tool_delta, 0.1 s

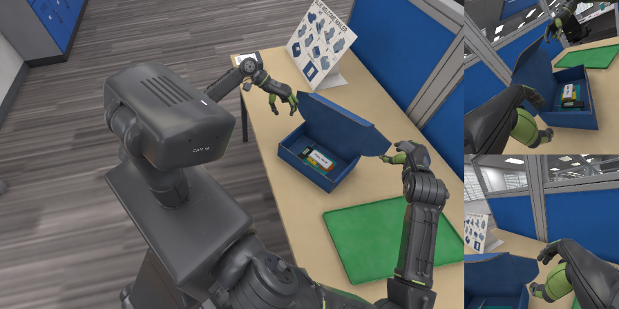R 438 644 450, -22 70 68, 89 -15 44, 44, tips 15 17 124, 24 76 125, 6 77 126, -10 41 66, -21 39 60. L 155 719 717, 23 95 -23, -92 29 27, 45, tips 14 -17 124, 24 -76 125, 6 -76 125, -10 -40 66, -21 -39 59. Base. Camera 1664, -6 81 58, 100 7 0

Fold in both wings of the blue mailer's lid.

R493527509513510502501t500500500r500500499l500500500 L493507489507507485500t500500500m500500500l500500500 B500500500
